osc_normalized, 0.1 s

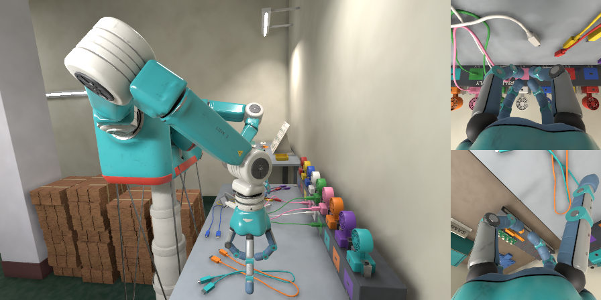R 408 -383 132, -1 0 -100, 100 9 -1, 13, tips 0 -13 111, 90 0 114, 0 13 111, -92 0 112. L 417 143 76, 71 5 -70, -55 67 -50, 15, tips 0 15 120, 13 0 120, 0 -14 120, -13 0 120. Base. Camera 466 -827 465, -22 96 -19, 97 22 -5

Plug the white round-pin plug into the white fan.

[0.000, 0.000, 0.000, 0.000, 0.000, 0.000, 0.79, 0.000, 0.000, 0.000, 0.000, 0.000, 0.000, 0.000, 0.000, 0.000, 0.000, 0.000, 0.000, 0.000, 0.000, 0.000, 0.000, 0.000, 0.000, 0.53, 0.000, 0.000, 0.000, 0.000, 0.000, 0.000, 0.000, 0.000, 0.000, 0.000, 0.000, 0.000, 0.000, 0.000, 0.000]
